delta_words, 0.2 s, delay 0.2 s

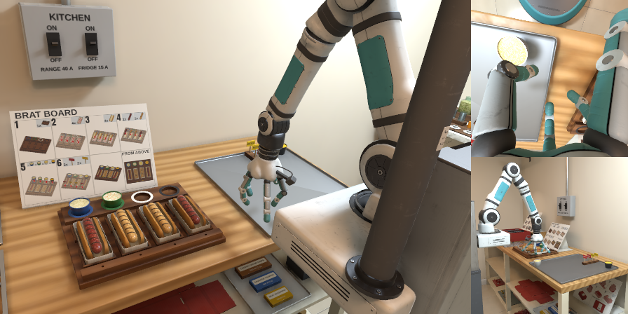R 128 592 929, -3 100 1, -97 -3 22, 69, tips 0 -43 147, 113 -36 129, 25 34 147, -25 35 146, -109 -35 133. Base. Camera 688, 4 44 90, 100 -9 0

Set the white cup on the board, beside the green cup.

R right 82 down 10 away 6 tipnear 1 tipright 2 open 1i499500501m500500499r500500500l496499496 B500500500
